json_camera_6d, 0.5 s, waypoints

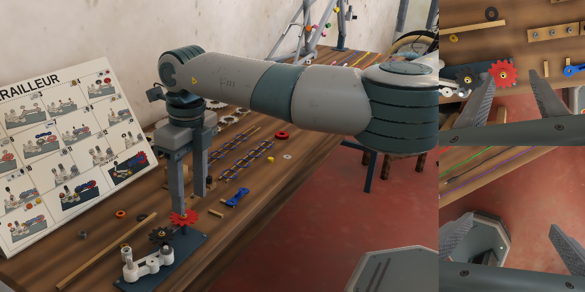R 713 -435 1514, 0 89 46, 93 -17 33, 128. L -58 102 805, 0 89 46, 56 -38 74, 57. Base. Camera 1323, 0 -89 -46
{"right": {"position": [0.713, -0.435, 1.514], "rotation": [-0.369, -0.431, 0.824, 0.929, -0.169, 0.328], "gripper": 0.128}, "left": {"position": [-0.058, 0.102, 0.805], "rotation": [-0.831, -0.260, 0.492, 0.557, -0.382, 0.738], "gripper": 0.057}, "base": [0.000, 0.000, 0.000]}

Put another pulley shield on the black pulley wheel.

{"right": {"position": [0.713, -0.435, 1.514], "rotation": [-0.369, -0.430, 0.824, 0.929, -0.169, 0.328], "gripper": 0.128}, "left": {"position": [0.066, 0.024, 0.944], "rotation": [-0.831, -0.257, 0.493, 0.557, -0.383, 0.737], "gripper": 0.029}, "base": [0.000, 0.000, 0.000]}
